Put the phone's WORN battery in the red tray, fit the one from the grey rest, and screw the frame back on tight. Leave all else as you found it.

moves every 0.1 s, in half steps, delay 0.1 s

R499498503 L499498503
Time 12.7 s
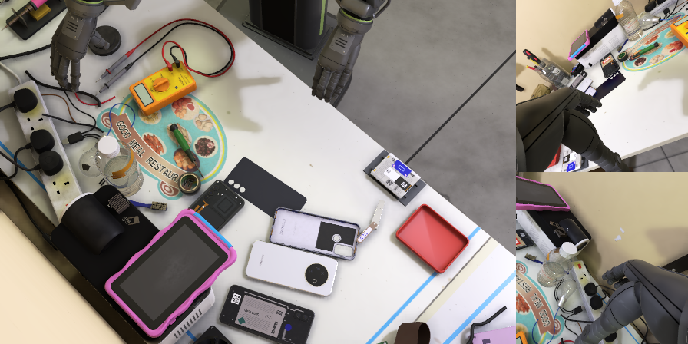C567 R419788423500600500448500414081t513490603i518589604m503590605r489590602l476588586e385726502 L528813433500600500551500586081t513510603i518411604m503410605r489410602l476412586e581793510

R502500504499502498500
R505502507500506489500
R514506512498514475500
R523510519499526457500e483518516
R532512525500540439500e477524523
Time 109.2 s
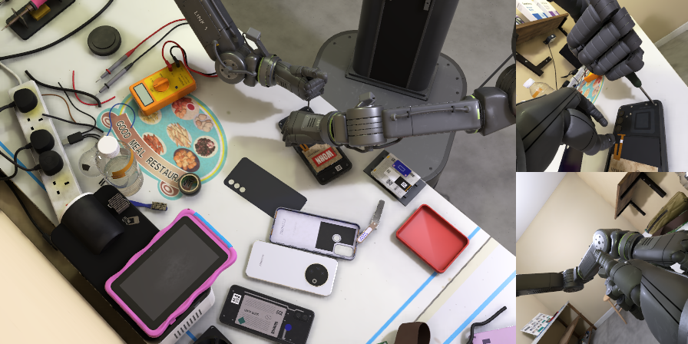C567 R531811432598490515514488402000t558578567i519537550m504535544r490535540l476533547e452778498 L512837411481598507592520468006t512474604i513448606m505464563r492466556l482467550e614795412

R506498463503626501500e560582633
R495502463504628500500
R486504462504628500500
R475506465504630500500
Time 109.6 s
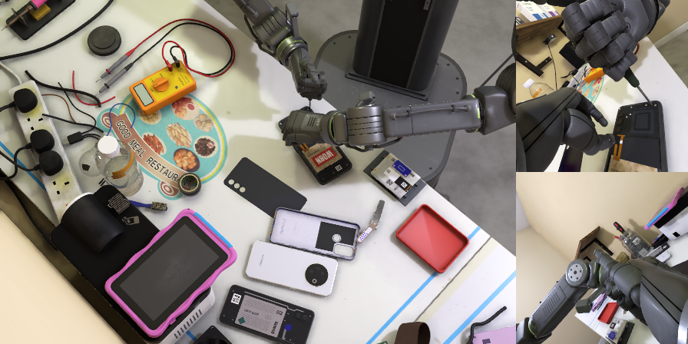C567 R531810422583489446444488418000t558578567i519537550m504535544r490535540l476533547e466795520 L512836411481598507592520468006t512474604i513448606m505464563r492466556l482467550e614795412

R466508471506632500500e722616578
R458508478506634500500e733596534
R458508483506634498500e734576489
R457508490504634498500e726556449
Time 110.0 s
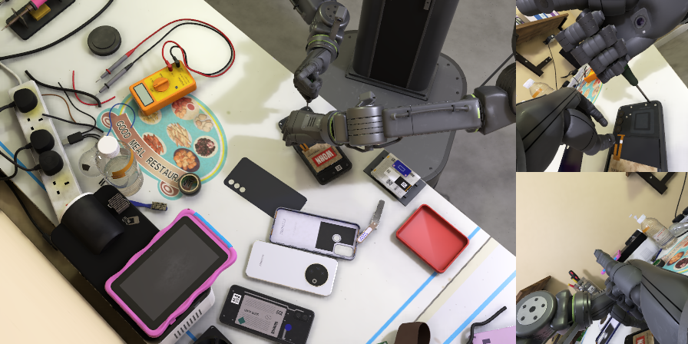C567 R522811416522490403403489480000t558578567i519537550m504535544r490535540l476533547e504813529 L512836411481598507592520468006t512474604i513448606m505464563r492466556l482467550e614795412

R460506497504626498500e710532423
R473504503501590497500e650514435
R488504503501548497500
R497504503
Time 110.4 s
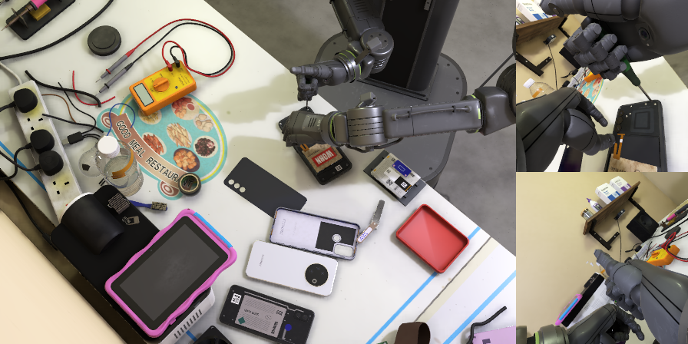C567 R515813416466491406407490535000t558578567i519537550m504535544r490535540l476533547e531817519 L513836411481598507592521468006t512474604i513448606m505464563r492466556l482467550e614795412

R499504503
R499504503
R501504502
hold
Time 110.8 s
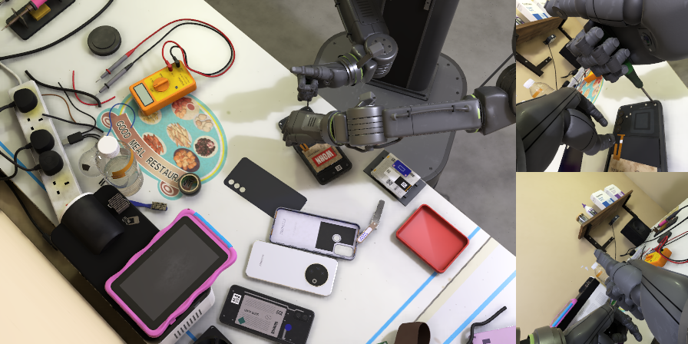C567 R515813416464491407408490537000t558578567i519537550m504535544r490535540l476533547e532817518 L513836411481598507592521468006t512474604i513448606m505464563r492466556l482467550e614795412

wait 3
R499502503
R499504503
R502506504500498500500
R503506503498490501500
R508504503498482501500
R510504502498470501500
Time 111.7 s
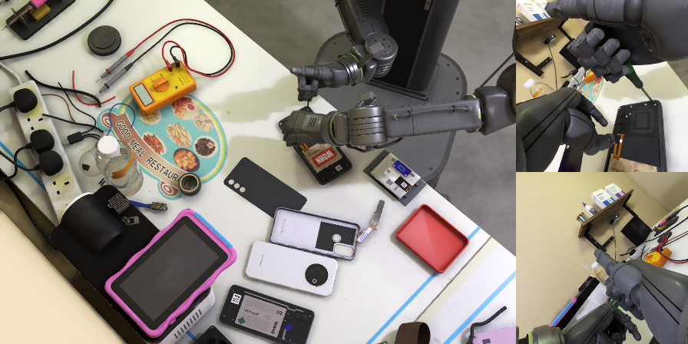C567 R515813416466492406407490534000t558578567i519537550m504535544r490535540l476533547e530817519 L513836411481598507592521468006t512474604i513448606m505464563r492466556l482467550e614795412

R514504503498462501500
R517504504498452501500e418494537
R520504507498444501500e395488535
R523504508497434499500e378482534
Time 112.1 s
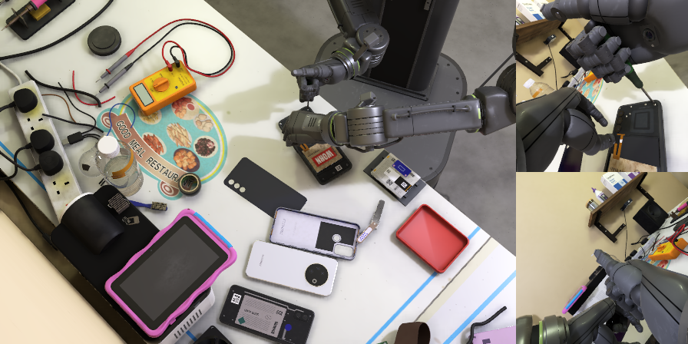C567 R518813416489492401401489512000t558578567i519537550m504535544r490535540l476533547e519816525 L513836411481598507592521468006t512474604i513448606m505464563r492466556l482467550e614795412

R524504510497426499500
R525504513500420500500
R527506517500418500500
R526504520498416501500
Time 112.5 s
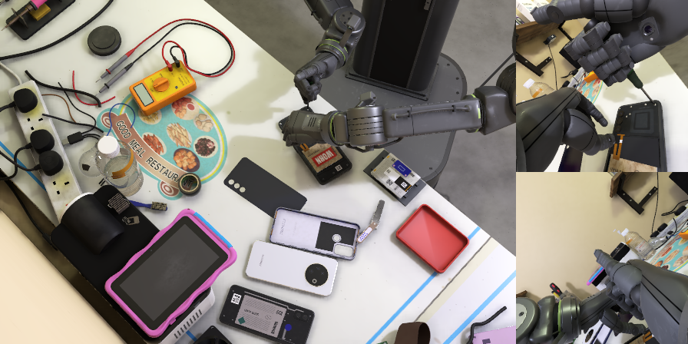C567 R524813417531492405405489470000t558578567i519537550m504535544r490535540l476533547e496810530 L512836411481598507592521468006t512474604i513448606m505464563r492466556l482467550e614795412

R523504523497416499500
R519504525499416498500
R517504525500420500500
R512506523500428500500
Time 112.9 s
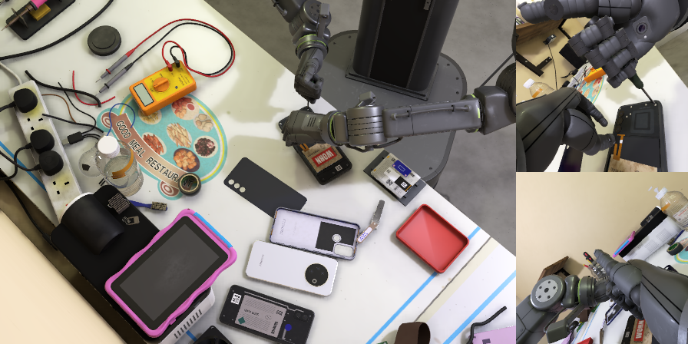C567 R529813421571491431430489429000t558578567i519537550m504535544r490535540l476533547e473799524 L512836411481598507592520468006t512474604i513448606m505464563r492466556l482467550e614795412

R509506522500434500500
R507506521502442499500
R504506520502448499500
R501506519501450497500
